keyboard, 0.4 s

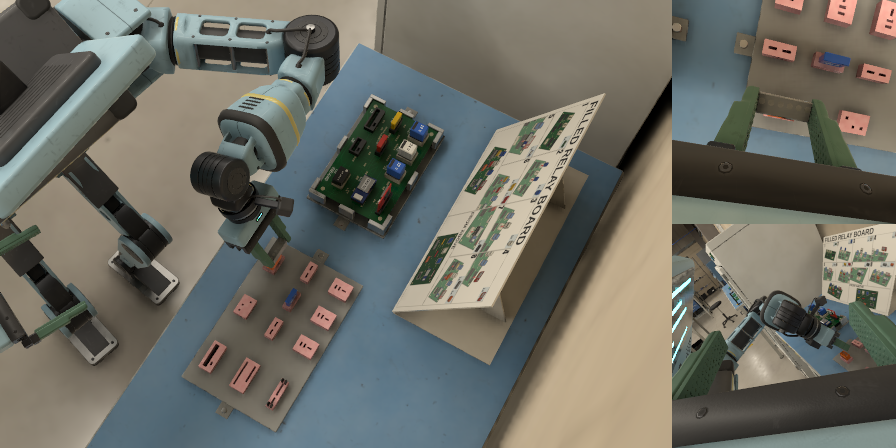R -375 1190 438, 81 7 58, 54 30 -79, 110. L -100 1512 599, 37 90 -22, -50 -1 -87, 44. Base. Camera 1591, 0 92 39, 100 0 0

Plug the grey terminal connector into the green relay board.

L> d51 r9 w82 x9
